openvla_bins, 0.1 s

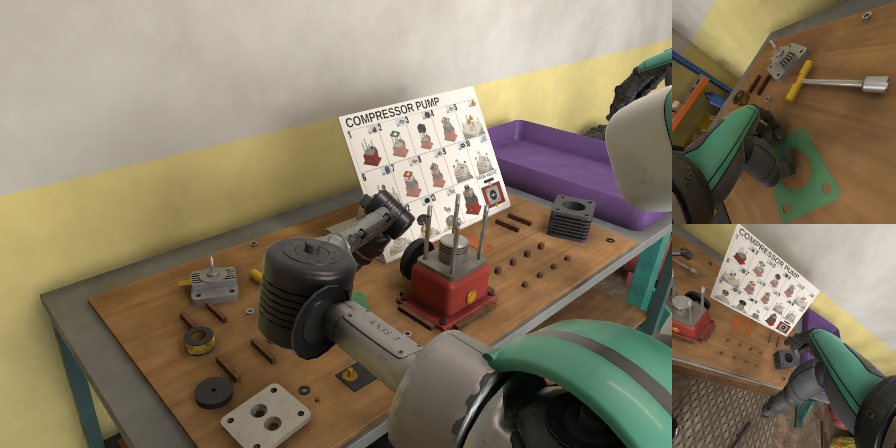R 490 -158 867, -1 89 46, -48 -40 78, 96, tips 15 -12 123, 21 106 124, 4 106 125, -13 107 122, -28 104 102. L -28 152 957, -4 89 46, 100 0 9, 8, tips 18 -30 107, 18 -62 108, 7 -44 64, -10 -41 57, -21 -40 52. Base. Camera 578, 1 -89 -46

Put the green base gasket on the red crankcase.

128 128 128 128 128 128 255 128 128 128 128 128 128 128 128 128 128 128 128 128 128 128 128 126 127 128 128 128 14 128 130 128 128 127 128 128 128 128 128 127 128 128 128 128 128 128 128
